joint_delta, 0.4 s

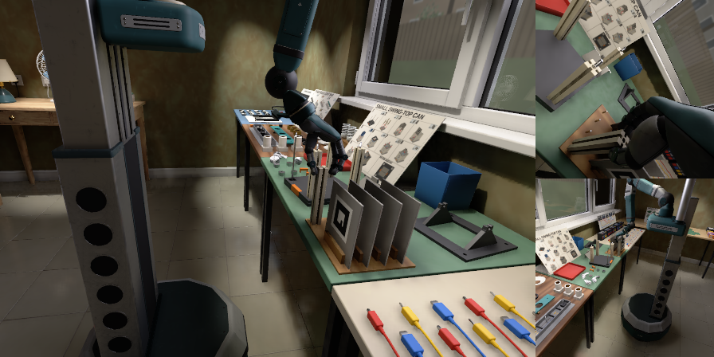R joints 20 65 127 -52 -26, 444 -141 864, 0 -28 -96, 100 0 0, 33, tips 15 23 124, 23 71 125, 6 71 125. Torso joints 829. Base. Camera 167 -769 1095, 19 91 -36, 98 -19 5

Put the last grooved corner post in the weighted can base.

R499506496498501495t500505500i500495500m500496500 B500500500
